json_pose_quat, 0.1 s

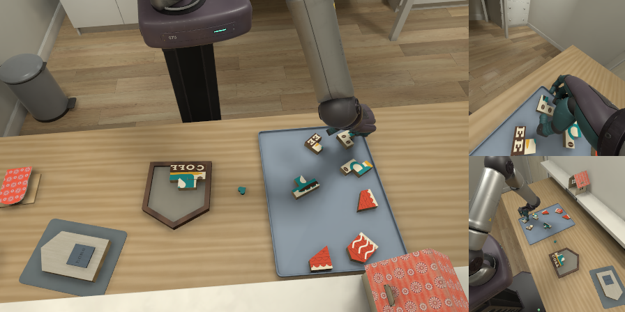R 374 379 60, -26 -5 -96, -19 98 0, 32, tips 15 15 108, 16 79 108, 6 44 74, -10 40 66, -21 39 59. Base. Camera 856 9 750, -55 7 -83, 19 98 -4
{"arm": {"position": [0.374, 0.379, 0.060], "rotation": [0.132, 0.097, -0.986, 0.012], "gripper": 0.032, "thumb": [0.015, 0.015, 0.108], "index": [0.016, 0.079, 0.108], "middle": [0.006, 0.044, 0.074], "ring": [-0.010, 0.040, 0.066], "little": [-0.021, 0.039, 0.059]}, "base": [0.000, 0.000, 0.000]}

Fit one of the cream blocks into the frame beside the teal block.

{"arm": {"position": [0.372, 0.395, 0.039], "rotation": [0.120, 0.127, -0.984, 0.014], "index": [0.015, 0.079, 0.108]}}
